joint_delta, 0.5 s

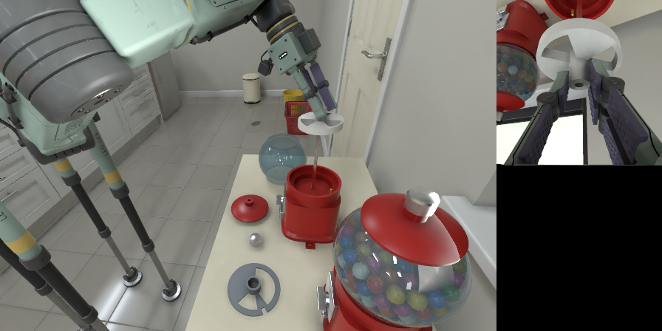R joints 26 116 -76 103 -94 97 -91, 741 215 335, 54 -11 -84, 20 98 0, 20. Torso joints 599. Base. Camera 786 -268 520, -34 75 -57, 93 37 -6

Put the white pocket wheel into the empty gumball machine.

R500453460534466475530490 T501 B500500500
